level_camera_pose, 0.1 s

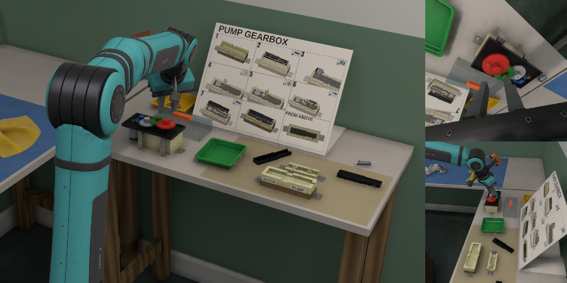R -94 859 1714, -13 92 36, -93 1 -36, 27. Camera 986, 2 49 87, 100 -3 0
R477715679487592536407501464027

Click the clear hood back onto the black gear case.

R478712682491593537403501474034
